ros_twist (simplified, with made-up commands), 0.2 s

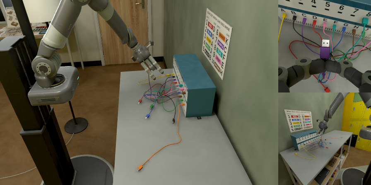R 614 248 233, 56 5 -83, 16 -99 5, 0, tips 0 -11 159, 30 94 176, 0 9 162, -30 95 176. Base. Camera 510 -1015 893, 0 83 -55, 100 -4 -5

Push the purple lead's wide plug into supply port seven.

twist: {linear: {x: 0.104, y: -0.142, z: -0.052}, angular: {x: -0.01, y: -0.27, z: -0.61}}
gripper: {position: 0.000}
thumb: {thumb_x: 0.000, thumb_y: 0.000, thumb_z: 0.000}
index: {index_x: 0.000, index_y: 0.000, index_z: 0.000}
middle: {middle_x: 0.000, middle_y: 0.000, middle_z: 0.000}
ring: {ring_x: 0.000, ring_y: 0.000, ring_z: 0.000}
cmd_vel: {linear: {x: 0.000, y: 0.000}, angular: {z: 0.00}}
